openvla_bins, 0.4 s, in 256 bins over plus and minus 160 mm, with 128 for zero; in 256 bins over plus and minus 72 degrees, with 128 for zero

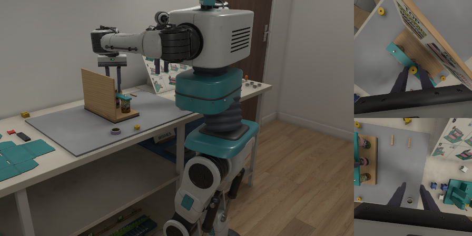R -77 -243 1603, -2 93 37, 70 -25 67, 48. L -299 -133 1485, -2 93 38, -99 4 -15, 34. Base. Camera 1359, 2 -93 -38

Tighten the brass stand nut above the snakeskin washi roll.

128 128 128 128 128 128 97 128 128 128 129 52 98 68 128 128 128
